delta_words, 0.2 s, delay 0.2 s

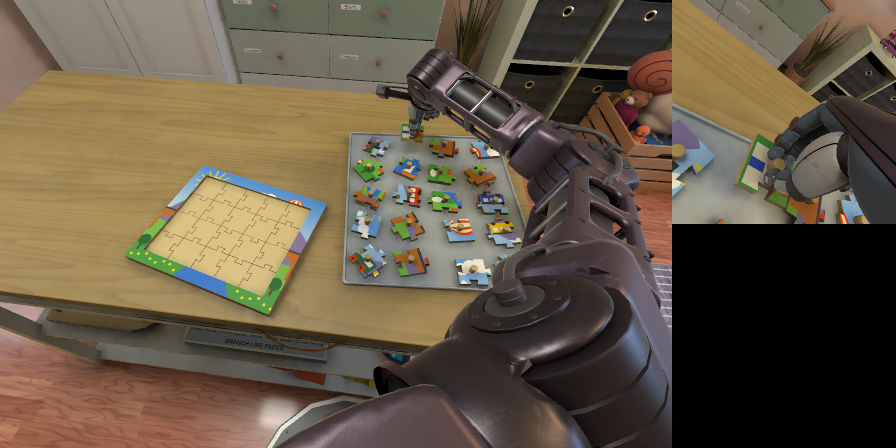R 170 471 587, 0 100 0, 31 0 95, 5, tips 13 30 104, 20 49 105, 5 47 105, -8 34 51, -18 34 46. Base. Head -34 55. Camera 534, 0 82 57, 100 0 0

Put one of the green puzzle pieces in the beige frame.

R left 13 up 10 near 7 ccw 2 close 5t500505499i500499500m500497499r500500500l500500499 B500500500
